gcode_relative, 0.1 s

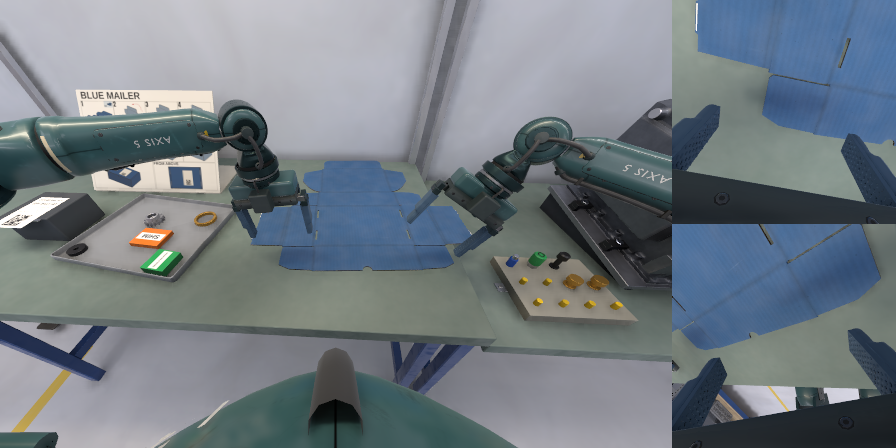R 436 -202 97, -4 51 -86, -32 -83 -47, 110. L 459 115 90, 0 -11 -99, 0 -99 11, 110. Base. Head 0 41. Camera 114 0 406, 75 0 -66, 0 -100 0

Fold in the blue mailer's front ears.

T1 G91 G1 X4.3 Y-11.3 Z-3.3 A-4.6 B-1.3 C3.1 S110.0
